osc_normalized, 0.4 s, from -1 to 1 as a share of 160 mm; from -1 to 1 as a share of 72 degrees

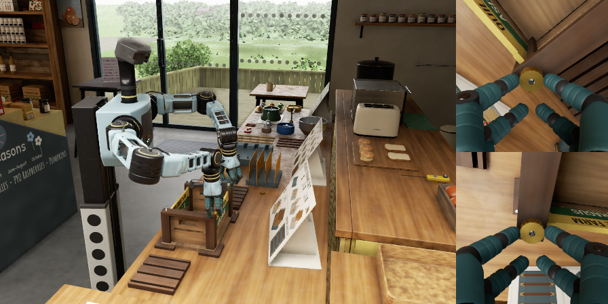R 401 -235 952, 9 -1 -100, 11 99 0, 24, tips 18 -20 131, 19 21 131, -19 12 128, -19 -11 128. L 461 30 952, 7 5 -100, -59 81 0, 24, tips 19 20 131, 19 -21 131, -19 -12 129, -19 12 129. Base. Camera 449 -1539 1676, 0 94 -35, 100 0 0

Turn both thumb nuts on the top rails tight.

[-0.043, 0.083, -0.002, -0.004, -0.004, 0.680, 0.45, 0.000, -0.009, 0.001, 0.000, 0.010, 0.001, 0.000, 0.040, 0.013, 0.000, -0.047, 0.013, -0.088, 0.032, 0.003, 0.000, -0.001, 0.678, 0.44, 0.000, 0.012, 0.001, 0.000, -0.011, 0.001, 0.000, -0.042, 0.010, 0.000, 0.042, 0.010, 0.000, 0.000, 0.000]
